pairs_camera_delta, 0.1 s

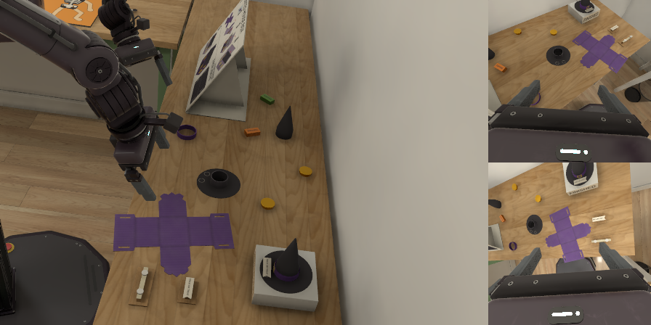R -168 12 1018, 21 57 79, -13 82 -56, 110. L -246 -195 1392, 42 90 11, -68 39 -62, 110. Base. Camera 965, 13 -77 -63

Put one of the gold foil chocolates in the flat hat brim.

R: position x=+1 y=-1 z=+1 rotation rx=-0.1 ry=+0.0 rz=+0.0 | L: position x=+0 y=-1 z=+2 rotation rx=-0.1 ry=+0.0 rz=+0.0 | base forward=+28 left=+17 turn_left=+0.0
